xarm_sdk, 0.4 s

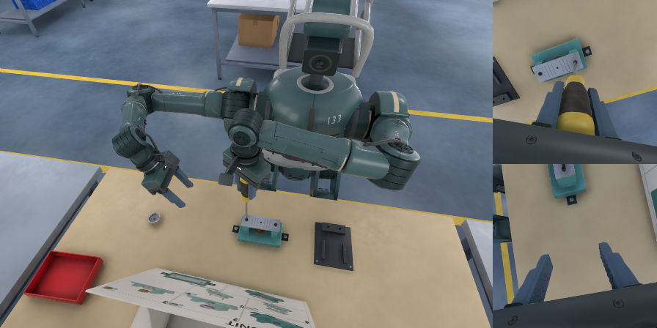R 325 -321 149, 0 51 -86, 100 1 0, 60. L 329 -142 212, 0 0 -100, -54 -84 0, 29. Base. Camera 758 -59 790, -66 -13 -74, -18 98 -1
right.set_servo_cartesian([324.9, -321.4, 148.6, 179.7, -30.5, 90.4])
right.set_gripper_position(464)
left.set_servo_cartesian([329.2, -142.0, 212.0, 179.9, 0.2, -32.4])
left.set_gripper_position(222)
base.move(0.0, 0.0, 0.0)

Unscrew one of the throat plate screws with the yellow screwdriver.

right.set_servo_cartesian([324.9, -321.6, 148.3, 179.7, -30.5, 90.4])
left.set_servo_cartesian([328.9, -141.4, 212.1, 179.9, 0.2, -43.9])
left.set_gripper_position(0)
